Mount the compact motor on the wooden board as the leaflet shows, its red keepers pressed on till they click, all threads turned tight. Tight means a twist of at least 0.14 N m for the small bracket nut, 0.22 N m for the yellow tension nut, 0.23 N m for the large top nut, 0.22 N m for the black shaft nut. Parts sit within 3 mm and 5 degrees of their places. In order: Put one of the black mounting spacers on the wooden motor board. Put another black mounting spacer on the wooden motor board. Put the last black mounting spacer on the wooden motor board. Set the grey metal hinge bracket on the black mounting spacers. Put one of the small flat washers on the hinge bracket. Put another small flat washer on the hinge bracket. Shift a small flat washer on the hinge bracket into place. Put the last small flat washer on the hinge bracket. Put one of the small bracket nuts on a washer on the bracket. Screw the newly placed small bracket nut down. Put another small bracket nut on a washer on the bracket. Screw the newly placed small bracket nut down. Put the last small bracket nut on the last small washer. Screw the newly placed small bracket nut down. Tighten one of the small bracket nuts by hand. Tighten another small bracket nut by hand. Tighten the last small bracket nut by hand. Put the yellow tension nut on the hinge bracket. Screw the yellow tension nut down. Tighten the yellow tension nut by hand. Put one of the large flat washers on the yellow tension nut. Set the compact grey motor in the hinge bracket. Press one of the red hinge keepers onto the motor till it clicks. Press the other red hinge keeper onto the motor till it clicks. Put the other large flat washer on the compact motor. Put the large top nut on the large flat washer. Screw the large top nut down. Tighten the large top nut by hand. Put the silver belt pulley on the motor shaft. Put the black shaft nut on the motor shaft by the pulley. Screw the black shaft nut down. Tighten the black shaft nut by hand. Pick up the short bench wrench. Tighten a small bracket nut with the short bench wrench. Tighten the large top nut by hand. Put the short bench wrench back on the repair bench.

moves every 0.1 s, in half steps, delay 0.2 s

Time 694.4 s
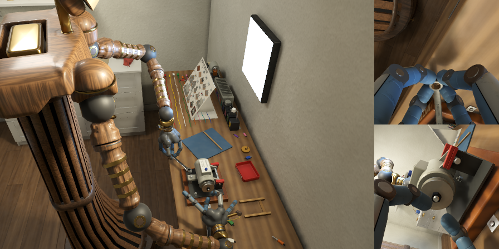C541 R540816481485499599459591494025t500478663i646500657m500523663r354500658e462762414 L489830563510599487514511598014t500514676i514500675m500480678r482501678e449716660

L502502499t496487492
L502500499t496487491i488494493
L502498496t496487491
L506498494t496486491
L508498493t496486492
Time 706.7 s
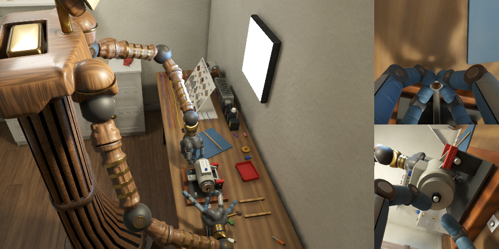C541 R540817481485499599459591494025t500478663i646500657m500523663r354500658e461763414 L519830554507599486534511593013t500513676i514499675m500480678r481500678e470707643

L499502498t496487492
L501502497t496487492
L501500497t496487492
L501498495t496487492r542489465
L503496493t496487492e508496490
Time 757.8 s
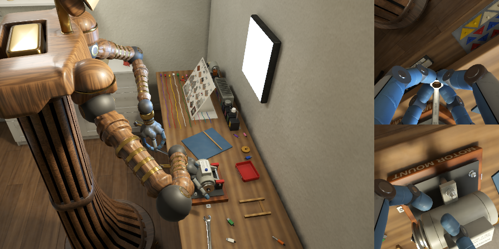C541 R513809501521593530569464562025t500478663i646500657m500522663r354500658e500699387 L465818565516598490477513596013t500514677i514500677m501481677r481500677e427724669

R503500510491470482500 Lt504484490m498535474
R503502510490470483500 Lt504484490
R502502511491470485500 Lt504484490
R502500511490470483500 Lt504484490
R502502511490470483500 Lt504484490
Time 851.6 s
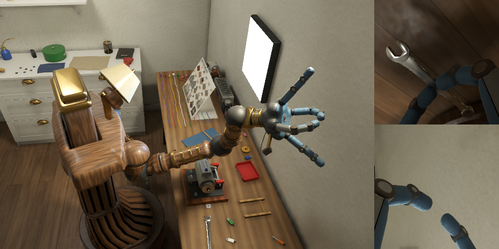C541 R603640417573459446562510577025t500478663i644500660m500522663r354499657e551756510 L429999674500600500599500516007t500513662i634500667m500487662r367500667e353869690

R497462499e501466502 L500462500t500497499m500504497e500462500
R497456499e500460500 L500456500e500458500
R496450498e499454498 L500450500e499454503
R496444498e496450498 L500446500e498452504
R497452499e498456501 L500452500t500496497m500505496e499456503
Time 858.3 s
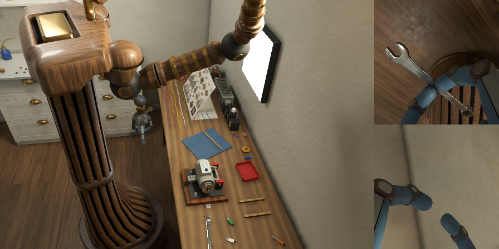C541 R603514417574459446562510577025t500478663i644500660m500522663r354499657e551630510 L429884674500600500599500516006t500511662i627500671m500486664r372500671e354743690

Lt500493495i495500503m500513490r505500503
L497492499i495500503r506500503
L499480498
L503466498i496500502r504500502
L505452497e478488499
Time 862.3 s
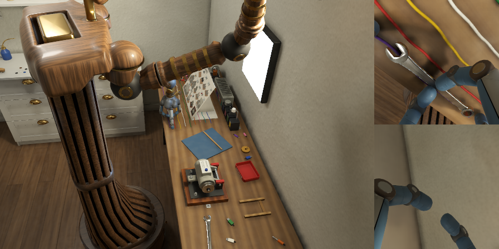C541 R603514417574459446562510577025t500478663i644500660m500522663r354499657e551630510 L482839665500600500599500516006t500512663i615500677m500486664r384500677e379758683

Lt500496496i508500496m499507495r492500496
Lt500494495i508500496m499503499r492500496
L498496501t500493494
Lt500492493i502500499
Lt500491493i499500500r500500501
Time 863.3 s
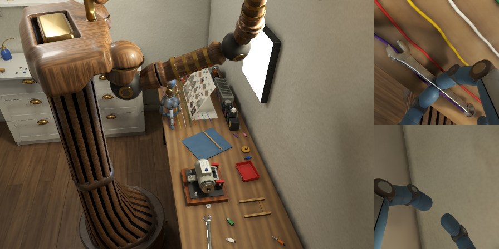C541 R604514417574459446562510577025t500478663i644500660m500522663r354499657e551630510 L482839665500600500599500516001t500513665i621500674m501492658r379500674e379757683

L497508499
L497508502t500491492m499499503r501500500
L498506501t500491491i501500499r499500499
L497506499t500490490m499500502
L497508499t500489489m499504500r501500500
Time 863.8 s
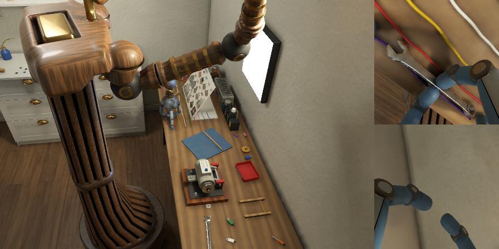C541 R603514417574459446562510577025t500478663i644500660m500522663r354499657e551630510 L482840665500600500599500516003t500513665i619500675m501491659r380500675e379758683

Li498500501m499507496r502500501
L498508501t500489490i497500502m499508495r504500502
hold
Li495500502r505500503
hold
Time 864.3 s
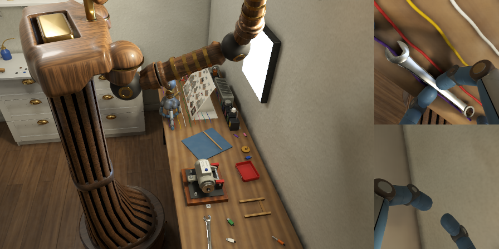C541 R603514416574459446562510577025t500478663i644500660m500522663r354499657e551630510 L482841665500600500599500516004t500512664i621500674m501488662r379500674e379758683

Lt500491492i496500502m499506498r504500502
Lt500496496i499500501m500502499r502500501
Lt500501500i500500501m500499500r501500500
Lt500501500r501500500
Lt500502500m500498500
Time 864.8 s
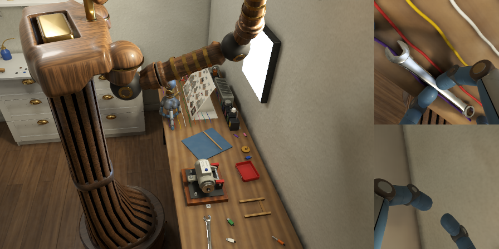C541 R603514417574459446562510577025t500478663i644500660m500522663r354499657e551630510 L482841665500600500599500516004t500512664i620500674m501488662r379500674e379758683

Lt500502500i499500500m500498500
Lt500503500m500498500r500500501
Lr501500501
hold
Li498500501
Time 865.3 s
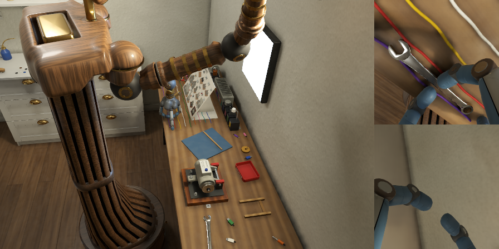C541 R603514417574459446562510577025t500478663i644500660m500522663r354499657e551630510 L482841665500600500599500516011t500516664i622500674m501486662r378500674e379758683

Lm500499500
Lt500505499i510500495m500495500r494500497
Li513500493m499495501r482500488
Lt500503499i517501490r480500487
Lt500501500i515501489m500497501r482500486
L497498499t500505500i513500489m500493501r491500493
Li507500494r498500498
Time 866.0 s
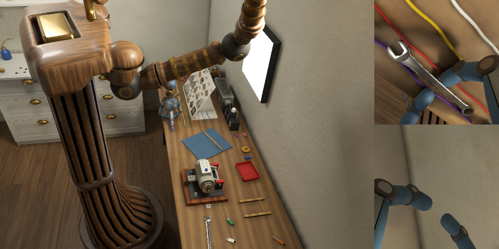C541 R604514417574459446562510577025t500478663i644500660m500522663r354499657e551630510 L482842665500600500599500516021t500521663i637500665m500481662r359500662e379758683

Lr497500497
Lr498500498
Li501500499r497500497
hold
hold
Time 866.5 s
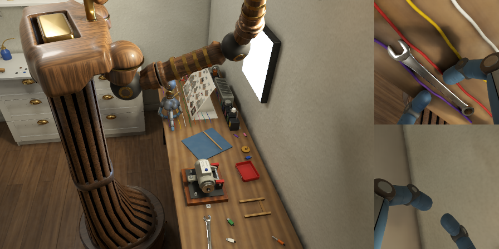C541 R604514417574459446562510577025t500478663i644500660m500522663r354499657e551630510 L482842665500600500599500516032t500526663i646500658m500474663r356500659e379758683

hold
L497484499t500504500m500496500
L496466500
L494454501
L488452503t500502500m500498500e492494507
L470458504t500506502m500493503
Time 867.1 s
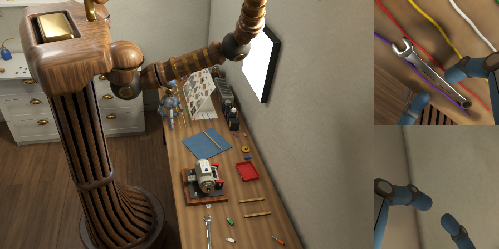C541 R604514417574459446562510577025t500478663i644500660m500522663r354499657e551630510 L481837665500600500599500517039t500529663i646500657m500471663r356500660e379757684

L453466507t500508507m500490508
L435472512t500507506
L419476514t500504504
L413478515t500503502
L415478514t500501501
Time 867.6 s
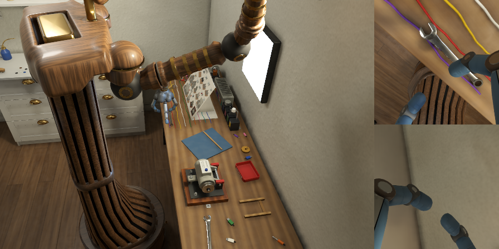C541 R604514417574459446562510577025t500478663i644500660m500522663r354499657e551630510 L467826667501600500599499516058t500538670i646500657m500461671r356500660e364751686

L419478514
L426480512t500499499
L441486507t500501500
L461490505
L480494502t500501501
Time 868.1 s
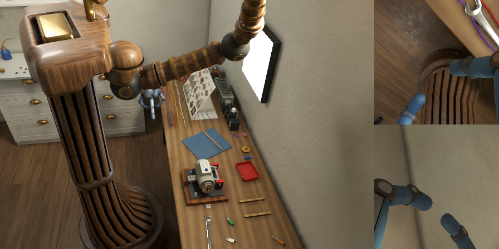C541 R603514417574459446562510577025t500478663i644500660m500522663r354499657e551630510 L448821671501600500599499517059t500539670i646500657m500461671r356500660e346743686

L494498501
hold
hold
hold
hold
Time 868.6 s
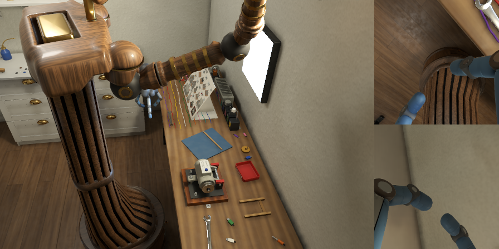C541 R604514417574459446562510577025t500478663i644500660m500522663r354499657e551630510 L445820671500600500599500516060t500540671i646500657m500461671r356500660e341740686

hold
hold
hold
hold
hold
hold
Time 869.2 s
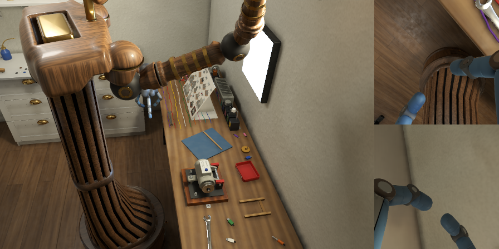C541 R603514417574459446562510577025t500478663i644500660m500522663r354499657e551630510 L445820671500600500599500516060t500540671i646500657m500461671r356500660e341740686

hold
hold
hold
hold
hold
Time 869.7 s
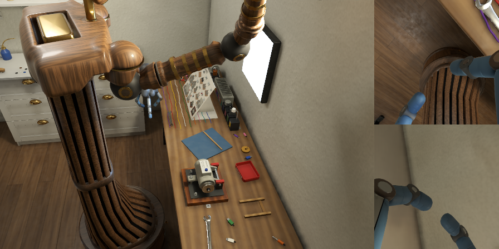C541 R603514417574459446562510577025t500478663i644500660m500522663r354499657e551630510 L445820671500600500599500516060t500540671i646500657m500461671r356500660e341740686

done
